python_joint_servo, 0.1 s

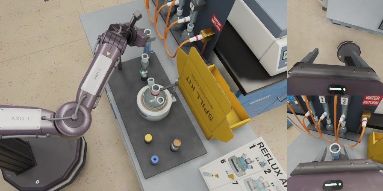R joints 67 26 -72 74 -31 -36 -93, 749 -51 203, 78 22 -59, 27 -96 1, 56. L joints -24 130 22 113 -67 29 135, 437 342 272, 0 0 -100, 0 -100 0, 110. Torso joints 721. Camera 390 -617 938, 24 39 -89, 87 -50 1
right.servo_j([1.174, 0.456, -1.248, 1.298, -0.541, -0.631, -1.618])
right.gripper.move(0.056)
left.servo_j([-0.425, 2.267, 0.385, 1.967, -1.173, 0.514, 2.357])
left.gripper.move(0.110)
torso.move(0.721)

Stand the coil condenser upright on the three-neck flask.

right.servo_j([1.174, 0.442, -1.255, 1.273, -0.525, -0.621, -1.628])
left.servo_j([-0.423, 2.266, 0.385, 1.968, -1.174, 0.514, 2.357])
